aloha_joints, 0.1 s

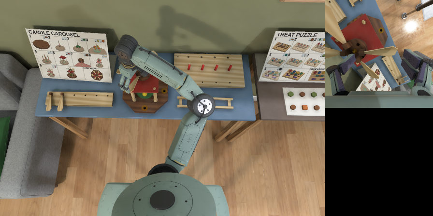R joints 31 112 -65 89 115 -113 8, 671 150 289, -3 2 -100, -87 49 3, 114. Torso joints 572. Base. Camera 202 3 1236, 33 1 -94, 2 -100 0
[0.541, 1.948, -1.130, 1.552, 2.011, -1.977, 0.135, 0.95, 0.572, 0.000, 0.000, 0.000]

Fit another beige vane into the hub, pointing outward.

[0.498, 1.970, -1.124, 1.577, 2.044, -1.967, 0.213, 0.95, 0.572, 0.000, 0.000, 0.000]
